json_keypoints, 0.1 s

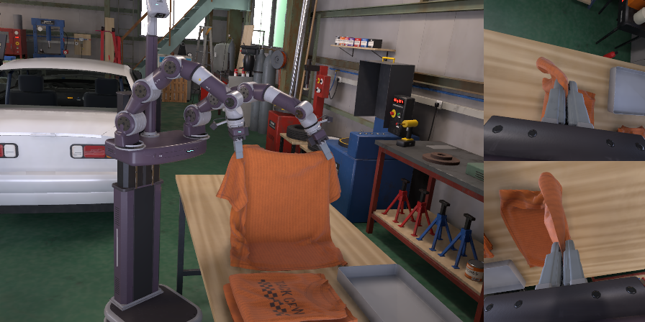R 491 35 1190, 8 16 -98, -83 55 2, 7. L 707 358 1187, 45 33 -83, 79 -59 19, 7. Base. Camera 1663 -1263 1654, -64 72 -27, 73 68 7
{"right": {"points": [481.2, 15.7, 1308.6, 502.1, 27.3, 1190.2, 479.8, 42.1, 1190.7]}, "left": {"points": [653.5, 318.4, 1286.8, 718.0, 350.4, 1189.9, 696.8, 366.3, 1184.8]}, "base": [0.0, 0.0, 0.000]}

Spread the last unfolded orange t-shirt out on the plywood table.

{"right": {"points": [460.7, 33.1, 1291.1, 481.7, 42.6, 1172.7, 461.7, 55.9, 1172.7]}, "left": {"points": [633.8, 338.5, 1272.0, 697.2, 365.6, 1173.1, 678.0, 380.0, 1167.7]}, "base": [-0.1, 0.1, 0.000]}
